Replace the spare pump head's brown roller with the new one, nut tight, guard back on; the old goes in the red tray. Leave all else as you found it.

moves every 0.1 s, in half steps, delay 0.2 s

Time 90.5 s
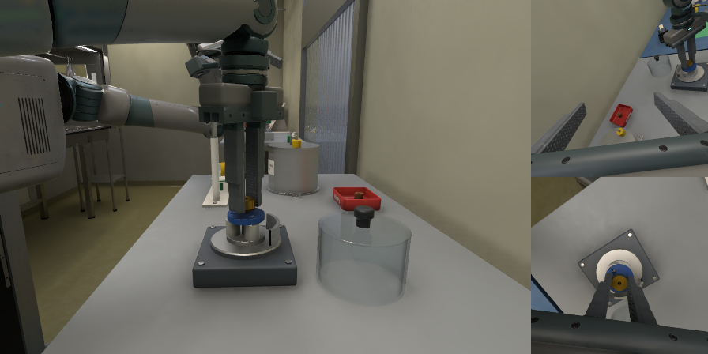C513 R492539358500600501569499572027e426483306 L497481447568544442427537442128e451516540

R499498498497634500500
R499498498497634500500
R499498498499634498500
R499498498499634498500
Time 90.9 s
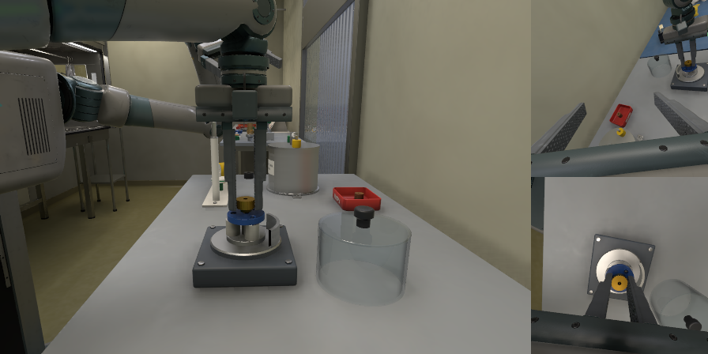C513 R492539358500600500600500498027e426482306 L497481447568544442427537442128e451516540

R499498498499634498500
R499498498499634498500
R497498497499634498500
R497498497497634500500e501484507
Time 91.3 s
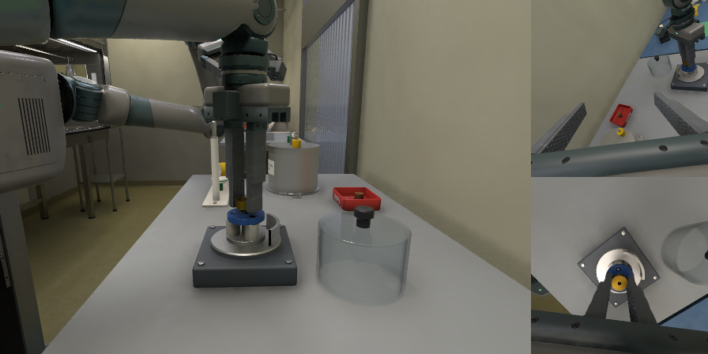C513 R492539358500600500566500425027e426480306 L497481447568544442427537442128e451516540

R497498497497634500500
R497498497497634500500
R497498497497634500500
R497498497497634500500
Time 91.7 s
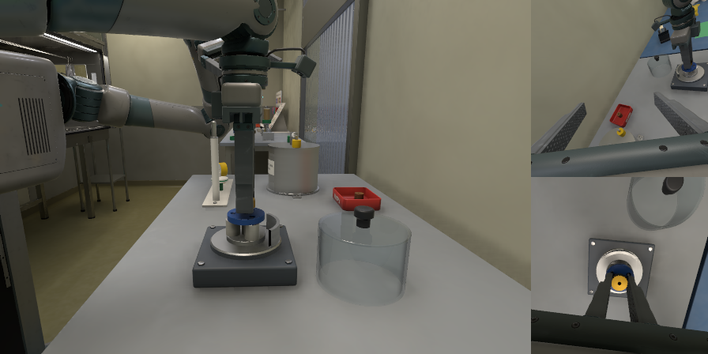C513 R492539358499600500489500401027e425478307 L497481447568544442427537442128e451516540

R497498497497634500500
R497498497497634500500
R497498497497634500500
R497498497498634501500
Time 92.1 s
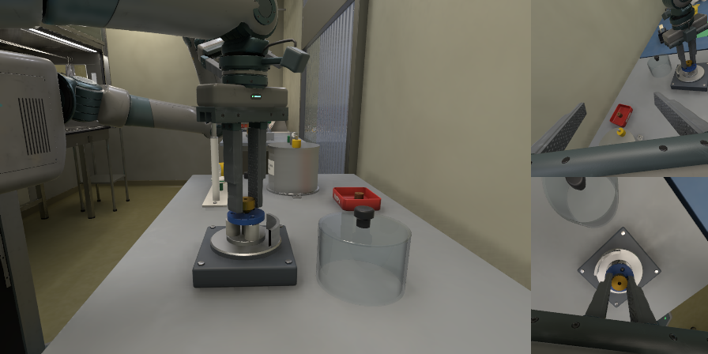C513 R492539358500600500419500442027e425476307 L497481447568544442427537442128e451516540

R497498497498634501500
R497498497498626501500
R497498497498588501500
hold
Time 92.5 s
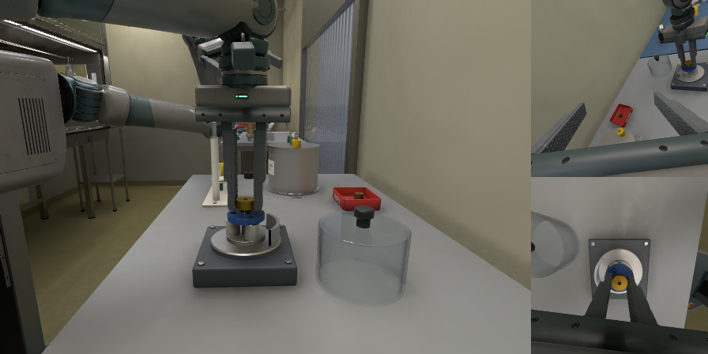C513 R492539358500600500402500521027e424474307 L497481447568544442427537442128e451516540

hold
hold
hold
R497498497498496501510
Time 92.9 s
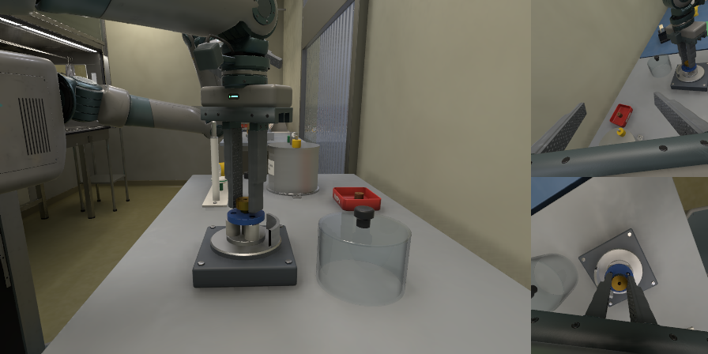C513 R492539358500600500417500556027e424473307 L497482447568544442427537442128e451516540

R497498497498486501500
R497498497498448501500
R497498500501406502500e504506505
R497498500501378502500
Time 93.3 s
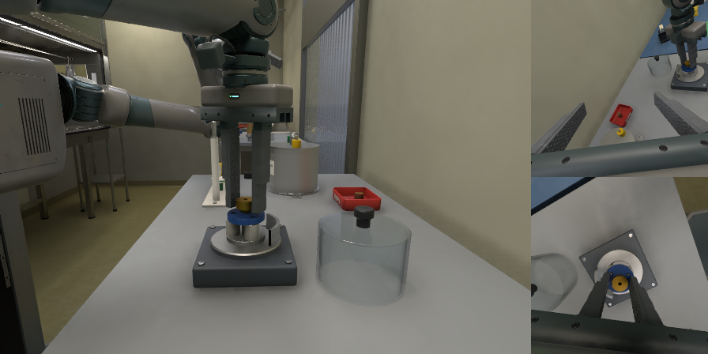C513 R493539358499600500414500552037e424473307 L498481447568544442427537442128e451516540

R497498500501370502500
R497498500500368500500
R497500500500366500500
R497500500500366500500
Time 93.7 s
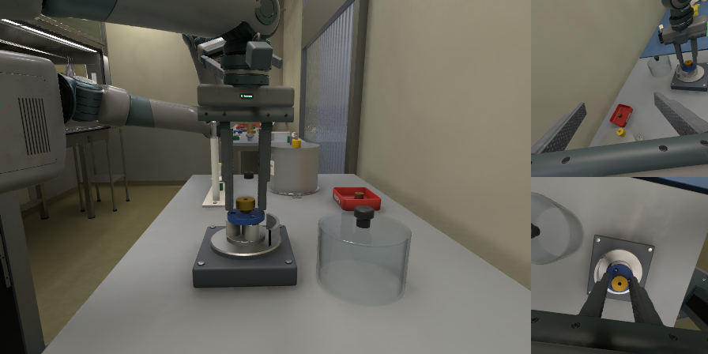C513 R493539358499600499402499482037e425474307 L497481447568544442427537442128e451516540

R499498498501366502500
R497498497501368502500
R497498497503368500500
R496500498502368499500
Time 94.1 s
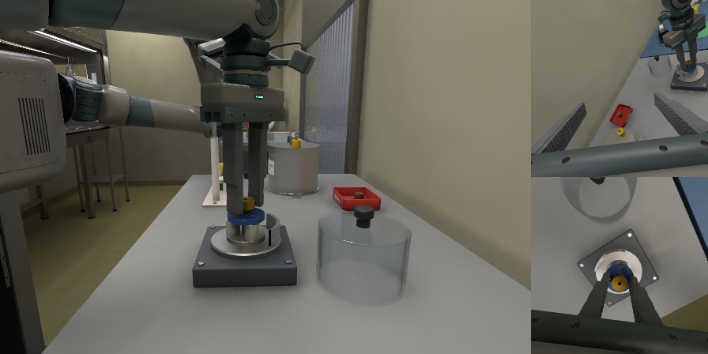C513 R493539358499600499447498415037e426477307 L497482447568544442427537442128e451516540

R497498500502366499500
R497498500500366500500
R499498498500366500500
R497498500500366500500
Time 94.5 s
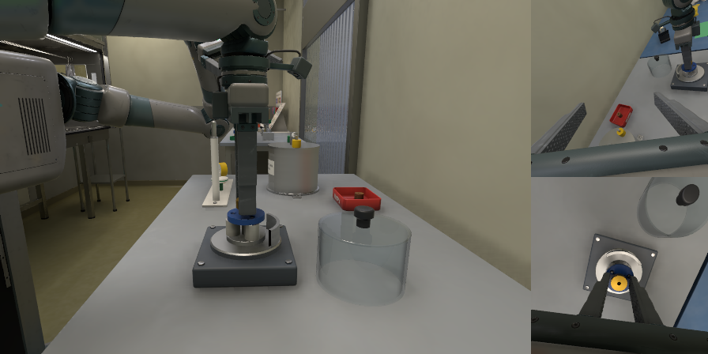C513 R493539358500600499527499404037e425479306 L497481447568544442427537442128e451516540

R497498500501368502500
R497498500501368502500
R499498498501368502500e504506505
R499498498500366500500
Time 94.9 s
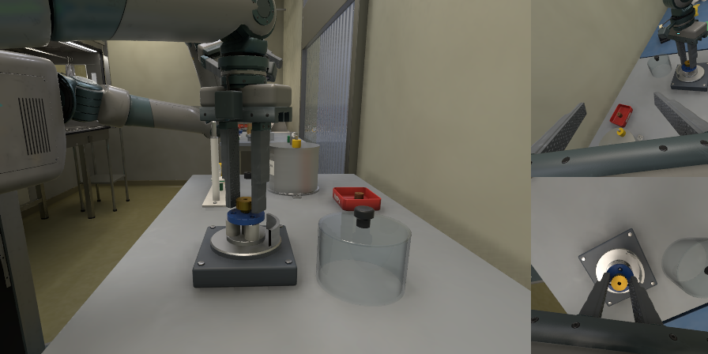C513 R493539358500600499589499454037e426481306 L497481447568544442427537442128e451516541

R496498498500366500500
R496498498500366500500
R496498498501368502500
R497500500501368502500
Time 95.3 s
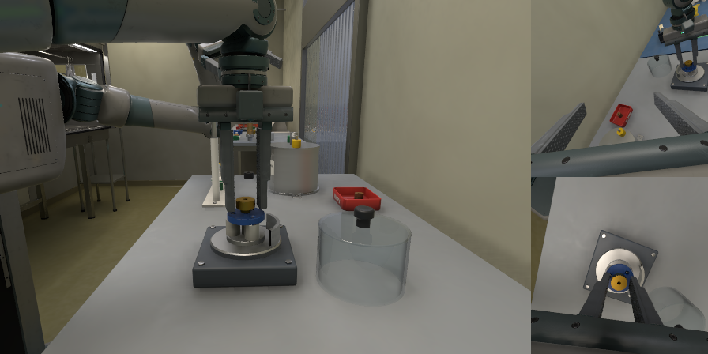C513 R493539358500600500594500535037e426482306 L497481447568544442427537442128e451516541

R497498500501366502500
R497498500500366500500
R497498500500366500500
R497498500500368500500
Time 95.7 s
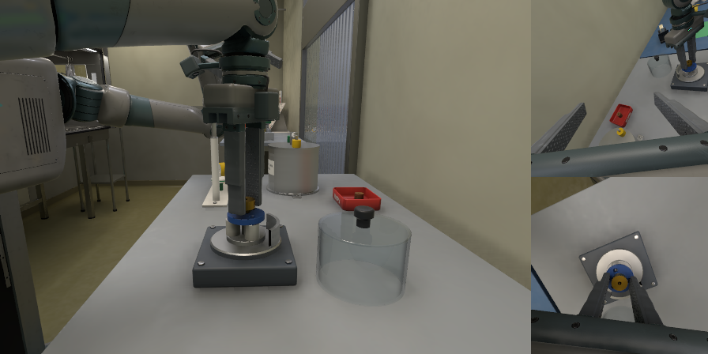C513 R493539358500600500538500593037e426484306 L498482447568544442427537442128e451516541

R499498498500374500500
R497498497500412500500
hold
hold
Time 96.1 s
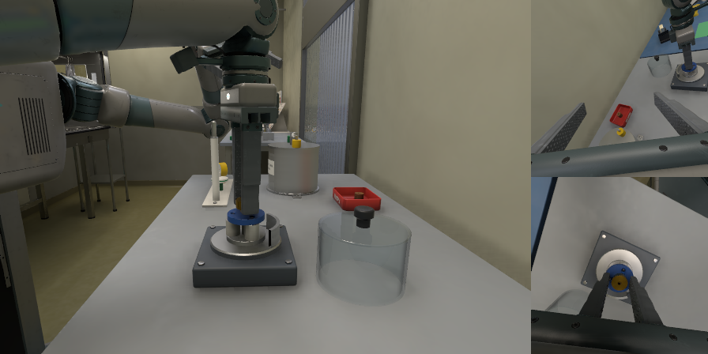C513 R493539358499600500460500592037e427485307 L498482447568544442427537442128e451516541

R497498500500498500463
hold
hold
hold
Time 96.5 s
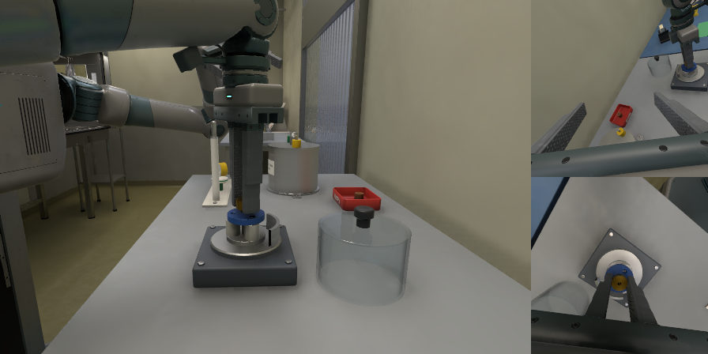C513 R492539358499600500450500587027e427485307 L497481447568544442427537442128e451516541

R499498498502508499500
R499498498502548499500
R499498498500592500500e498490501
R499498498500622500500
R499498498499630498500
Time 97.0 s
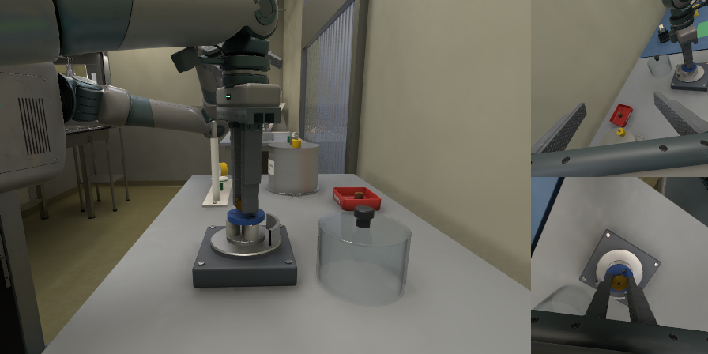C513 R492539358499600500465500594027e426485307 L497481447568544442427537442128e451516541

R499498498499632498500
R499498498499634498500
R499498498499634498500
R499498498499634498500
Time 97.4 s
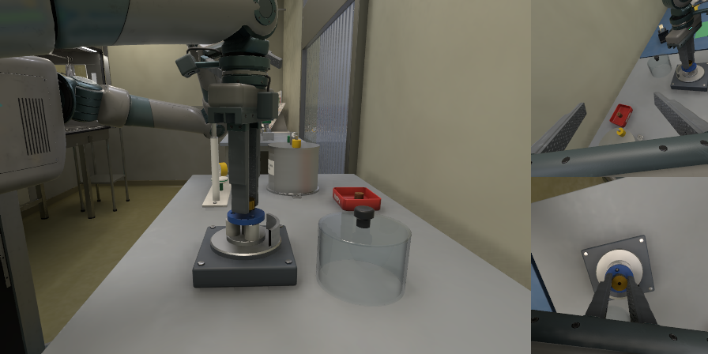C513 R492539358499600500543500590027e426483306 L497482447568544442427537442128e451516540

R499498498499634498500
R499498498499634498500
R499498498499634498500
R497498497499634498500
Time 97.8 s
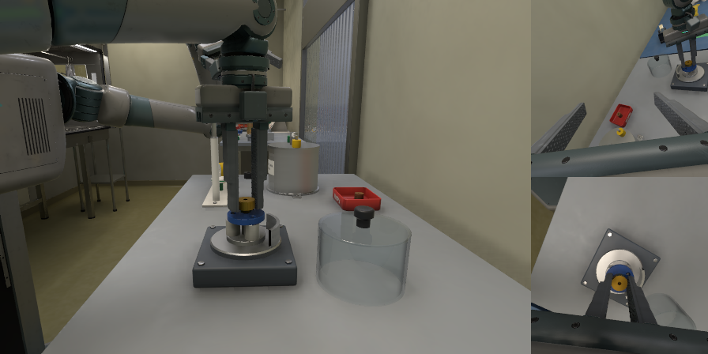C513 R492539358500600500596500529027e426483306 L497481447568544442427537442128e451516540

R497498497497634500500
R497498497497634500500
R497498497497634500500
R497498497499634498500e502486506
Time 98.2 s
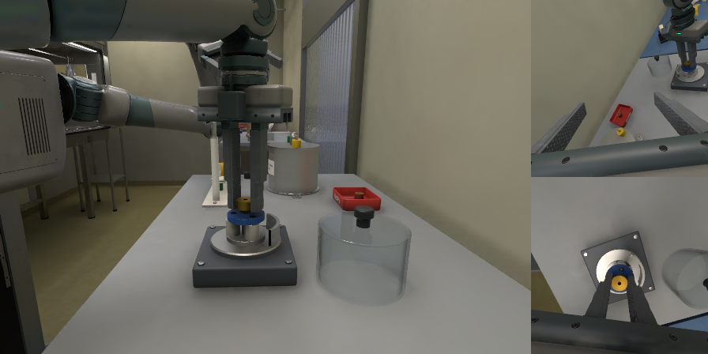C513 R492539358500600500586500449027e426482306 L498482447568544442427537442128e451516540

R497498497499634498500
R497498497497634500500
R497498497497634500500
R497498497497634500500
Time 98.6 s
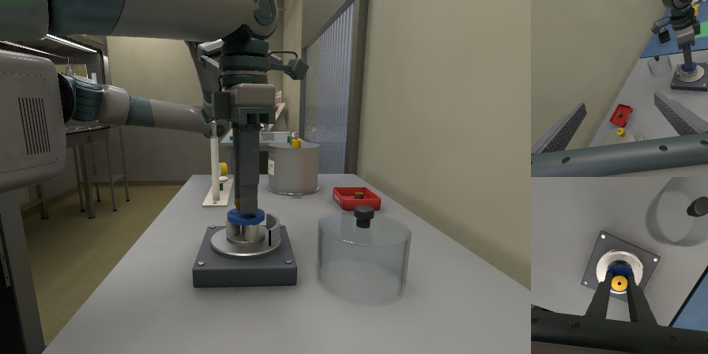C513 R492539358500600500520500402027e425479306 L497481447568544442427537442128e451516541

R497498497497634500500
R497498497497634500500
R497498497497634500500
R497498497496634501500
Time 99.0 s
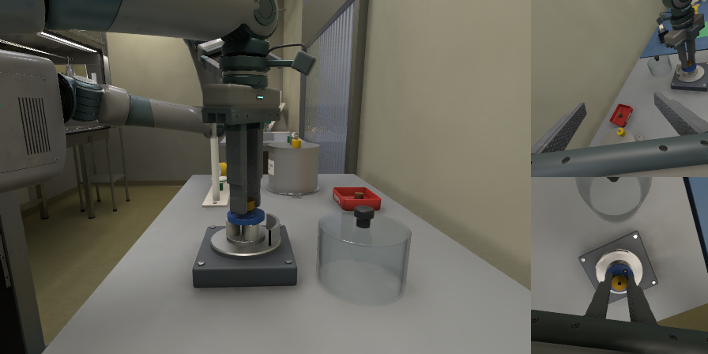C513 R492539358500600500441500419027e425478306 L497482447568544442427537442128e451516541

R497498497497634503500e502482512
R497498497498634501500
R499498498498634501500
R499498498498626501500
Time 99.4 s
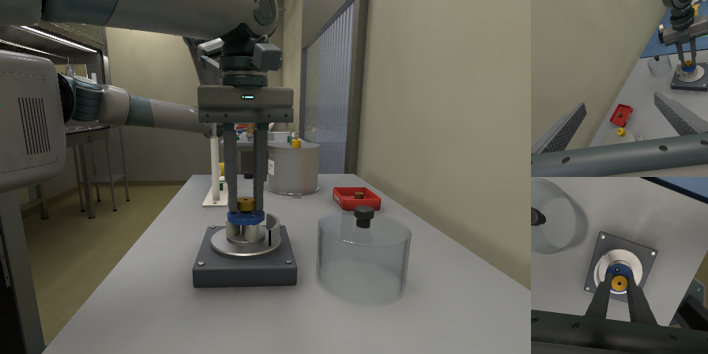C513 R492539358500600500401500489027e425476307 L497481447568544442427537442128e451516541

R499498498498588501500
R499498498498544501500
hold
R499498498500502500500
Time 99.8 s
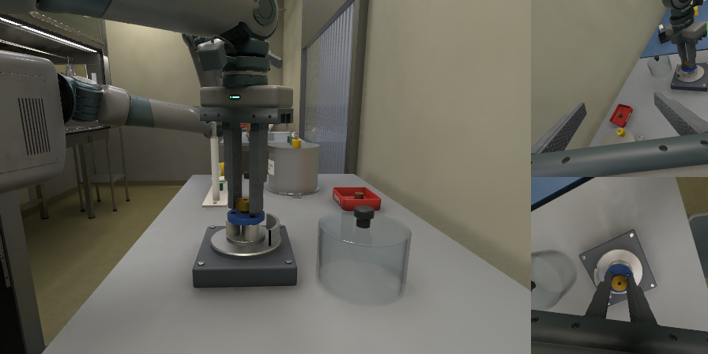C513 R492539358499600500416499554027e424473307 L497481447568544442427537442128e451516540

hold
hold
R499498498500496500510
R499498498500486500500
R497498500500448500500
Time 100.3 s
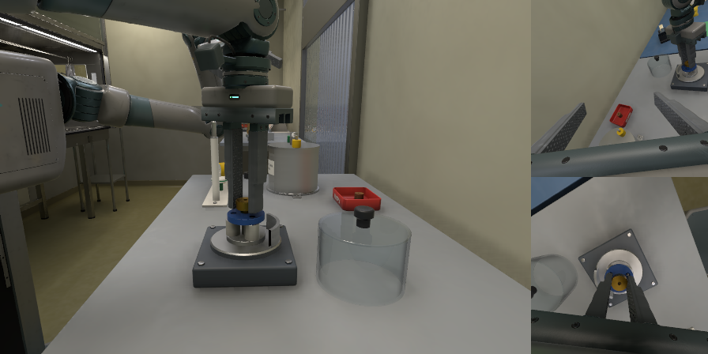C513 R492539358499600500417499556027e424472307 L497481447568544442427537442128e451516540

R497498500500406500500
R496498498501378502500
R496498498501370502500
R496498498501368502500
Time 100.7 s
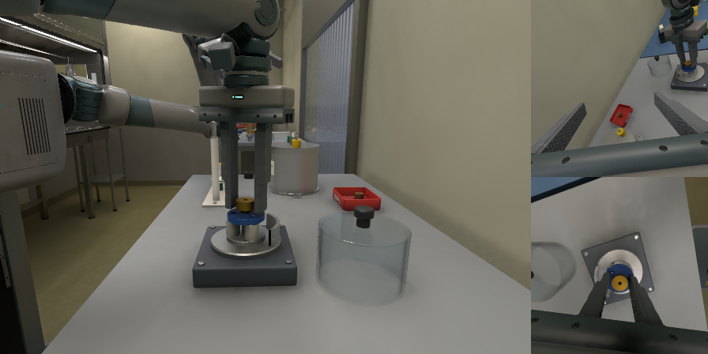C513 R493539358499600499405499532037e425473308 L498482447568544442427537442128e451516540

R499500498502366499500
R499498498502366499500
R497498500500366500500
R497498500500368500500
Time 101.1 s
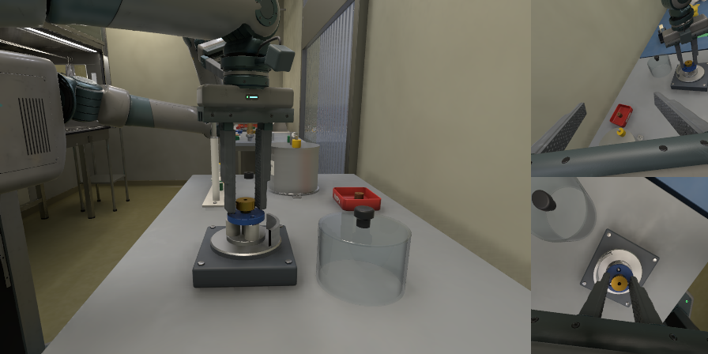C513 R493539358499600499412499452037e425476307 L498482447568544442427537442128e451516540

R497500500500368500500
R499500498501368502500
R497498497501366502500
R497498497501366502500
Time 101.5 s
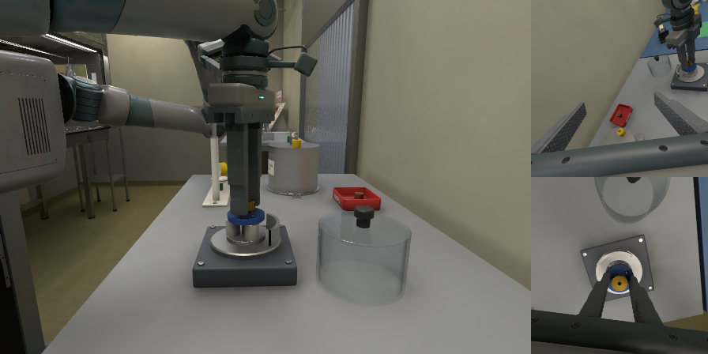C513 R493539358500600499475499403037e426479307 L497481447568544442427537442128e451516540

R497498500500366500500e500506500
R497498500502368499500
R497498500502368499500
R497498500501368502500
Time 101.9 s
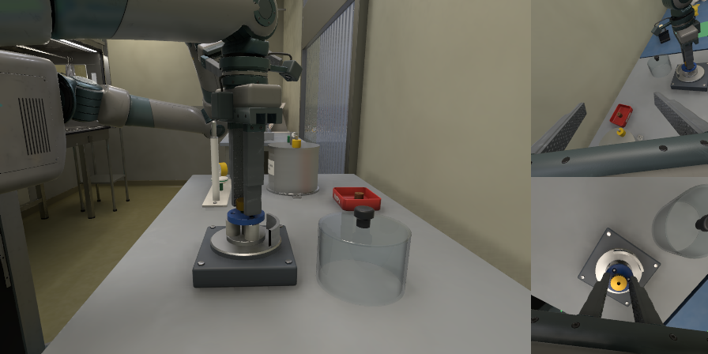C513 R493539358500600499555499416037e426480307 L498482447568544442427537442128e451516540

R497498500501366502500
R499498498500366500500
R499498498500366500500
R496498498500368500500
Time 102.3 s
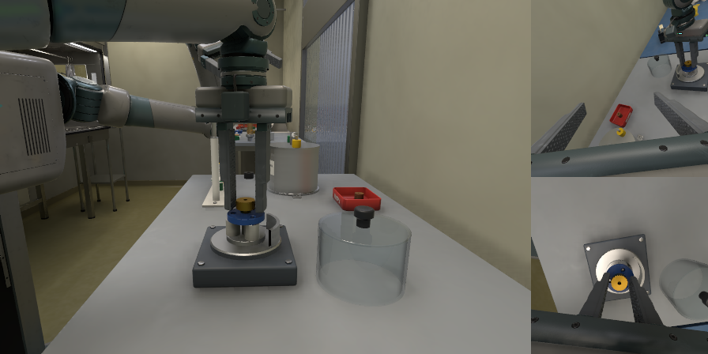C513 R493539358500600500599500483037e426482306 L497481447568544442427537442128e451516540

R497498500501368502500
R497498500501368502500
R497500500500366500500
R496500498500366500500
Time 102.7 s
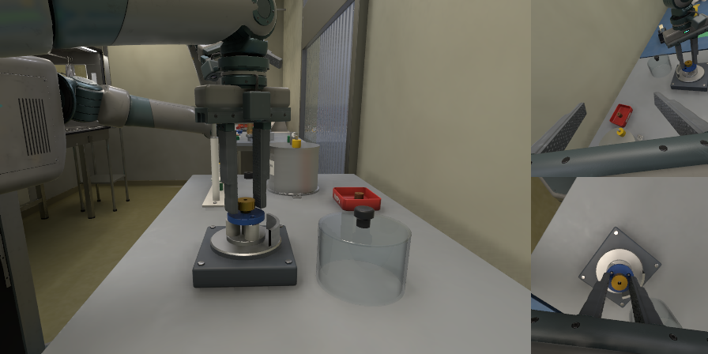C513 R493539358500600500579500561037e426484306 L497481447568544442427537442128e451516540

R496498498500366500500e505502506
R497496497500368500500
R497498500500374500500
R497498500500412500500
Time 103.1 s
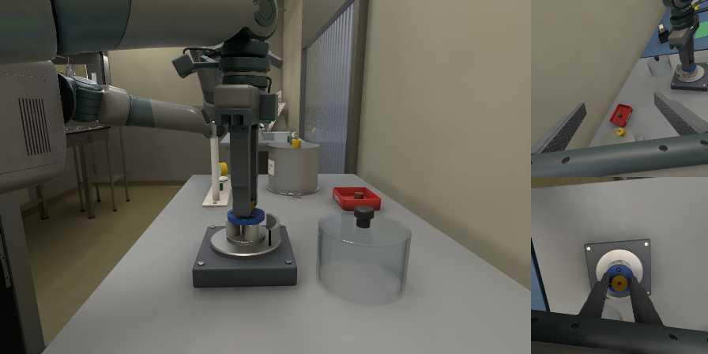C513 R492539358500600500508500600037e426485306 L498482447568544442427537442128e451516540

hold
hold
R497498497500498500463
hold
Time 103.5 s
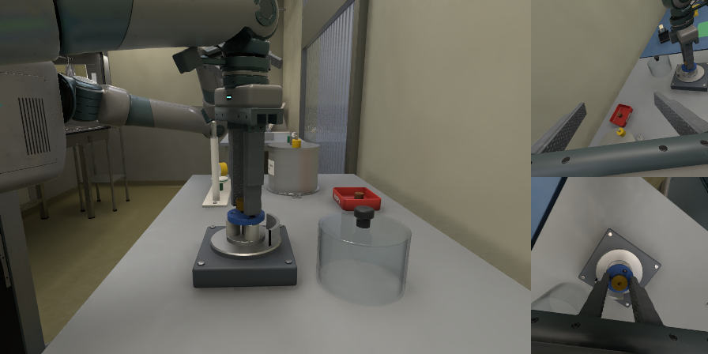C513 R492539358499600500451500587037e426485307 L498482447568544442427537442128e451516541

hold
hold
R499498498500508500500
R499498498500548500500
R499498498500592500500
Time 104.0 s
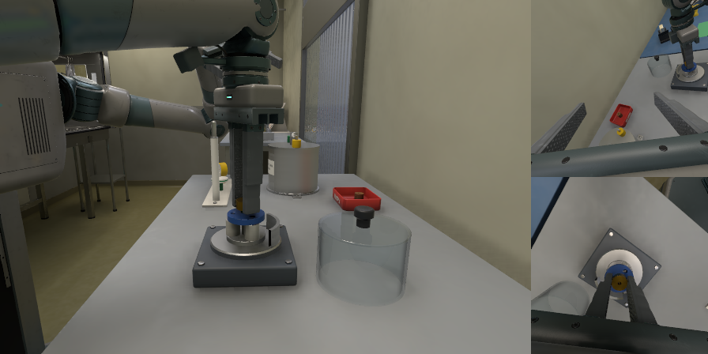C513 R492539358499600500451500587026e426485307 L497482447568544442427537442128e451516541

R499498498499622498500
R499498498499630498500
R499498498499632498500
R499498498499634498500
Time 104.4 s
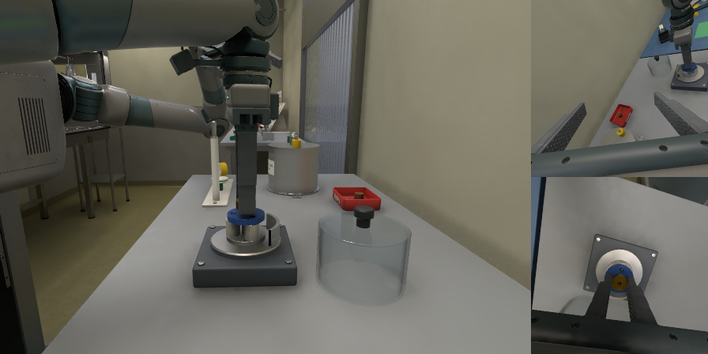C513 R492539358499600500493500600026e426485306 L497481447568544442427537442128e451516540

R499498498499634498500e497490500
R499498498499634498500
R499498498499634498500
R499498498499634498500
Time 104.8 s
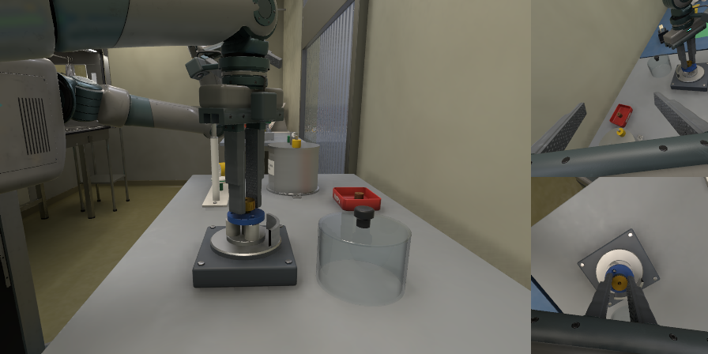C513 R492539358500600501569500572026e426484306 L497481447568544442427537442128e451516540

R499498498499634498500
R499498498499634498500
R499498498499634498500
R499498498499634498500
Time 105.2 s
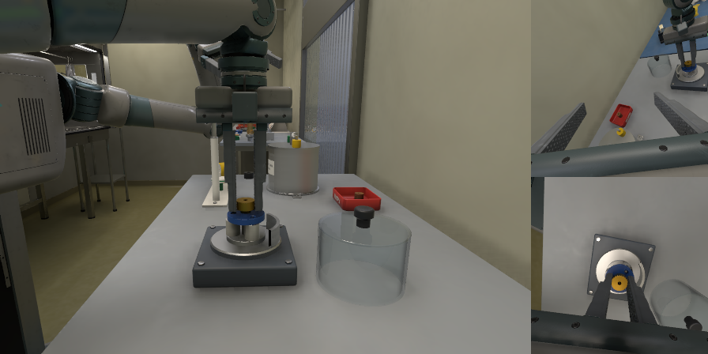C513 R492539358500600500600500498026e426482306 L497481447568544442427537442128e451516540

R499498498499634498500
R499498498497634500500e501486507
R499498498497634500500
R499498498497634500500
